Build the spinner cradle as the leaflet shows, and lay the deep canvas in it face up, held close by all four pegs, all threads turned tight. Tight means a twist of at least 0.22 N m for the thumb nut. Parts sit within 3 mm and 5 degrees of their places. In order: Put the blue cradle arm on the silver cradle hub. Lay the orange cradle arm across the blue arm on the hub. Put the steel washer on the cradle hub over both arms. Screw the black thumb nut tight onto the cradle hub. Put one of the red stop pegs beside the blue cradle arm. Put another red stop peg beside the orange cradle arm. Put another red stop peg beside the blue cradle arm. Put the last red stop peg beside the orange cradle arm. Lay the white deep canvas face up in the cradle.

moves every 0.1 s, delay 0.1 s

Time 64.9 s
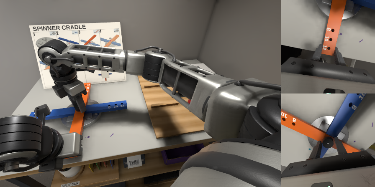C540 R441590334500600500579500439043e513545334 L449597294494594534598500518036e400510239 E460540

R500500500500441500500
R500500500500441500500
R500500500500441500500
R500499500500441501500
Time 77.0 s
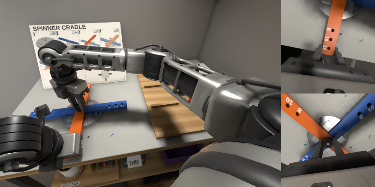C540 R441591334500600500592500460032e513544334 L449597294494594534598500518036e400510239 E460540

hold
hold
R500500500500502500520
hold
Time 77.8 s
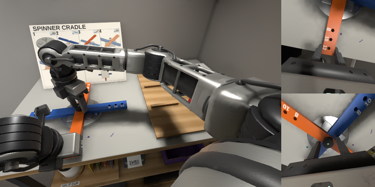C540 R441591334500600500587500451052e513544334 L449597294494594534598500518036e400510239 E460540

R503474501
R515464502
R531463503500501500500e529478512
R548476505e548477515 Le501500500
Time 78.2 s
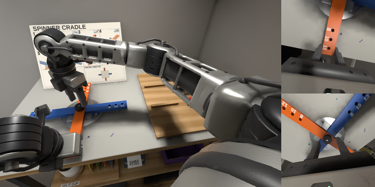C540 R442583335500600500587500451052e515540335 L449597294494594534598500518036e400510239 E460540

R559492506499502500500e560488513
R564500506
R565502506499502500500
R565502505499502499500
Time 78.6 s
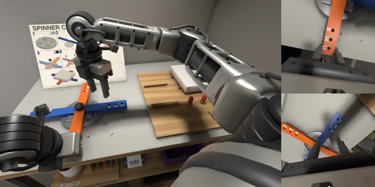C540 R467574337499600500586501449052e538534340 L448596294494594534598500518036e400510239 E460540

R565501506500502499500
R565501506500502499500
R565501506
R565501506499501499500
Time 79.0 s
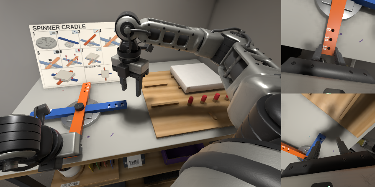C540 R495574339499600500584501446052e566534336 L449596294494594534598500518036e400510239 E460540

R565502506499502500500
R564503506500502500500
R563503506500502499500
R559504505500502499500
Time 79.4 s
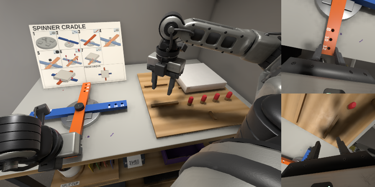C540 R523575342499600500583501444052e592532320 L448596294494594534598500518036e400510239 E460540

R552505505500502500488
R538504504
R523502503
R511501501500500499500
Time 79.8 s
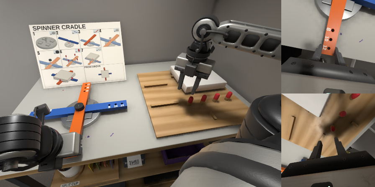C540 R544577344499600500581501442041e605529303 L448596294494594534598500518036e400510239 E460540

R503501500
hold
hold
hold
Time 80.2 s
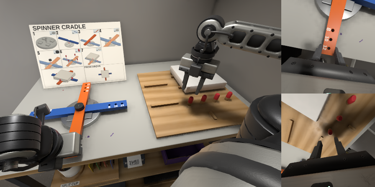C540 R548577344500600500582500442040e606528301 L449596294494594534598500518036e400510239 E460540

hold
R507509501
R512519502
R512526502
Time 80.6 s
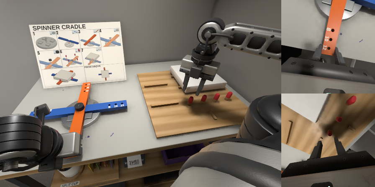C540 R550580344500600500582500442040e607528300 L449596294494594534598500518036e400510239 E460540

R507527501
R503523501
R501517500
R500509500
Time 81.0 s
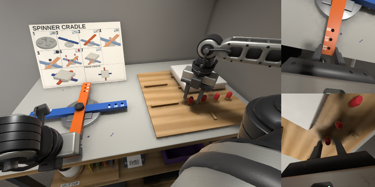C540 R553590345500600500582500442040e607527298 L449596294494594534598500518036e400510239 E460540

R500503500
hold
hold
R500500500500500500460
hold
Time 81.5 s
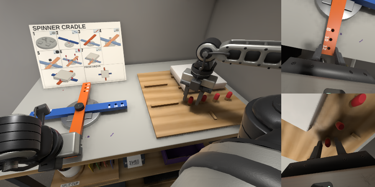C540 R553592345500600500582500442040e607527298 L449596294494594534598500518036e400510239 E460540

hold
hold
R500498500
R500488500e501505499
